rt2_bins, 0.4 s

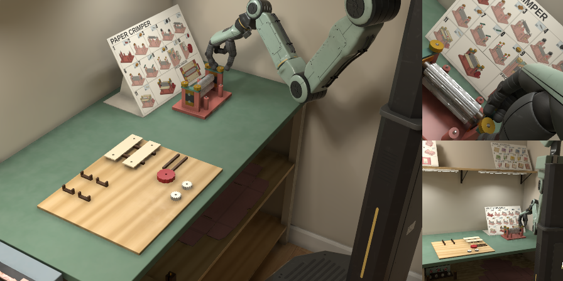R 677 -69 128, 0 0 -100, 91 42 1, 28, tips 20 33 149, 31 80 150, 8 80 150, -13 49 80. Base. Camera -651 1392 1099, 57 -61 -55, -72 -69 3

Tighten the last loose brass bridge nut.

0 128 128 126 128 128 128 204 128 131 128 128 125 128 128 125 128 128 128 128 128 128 128
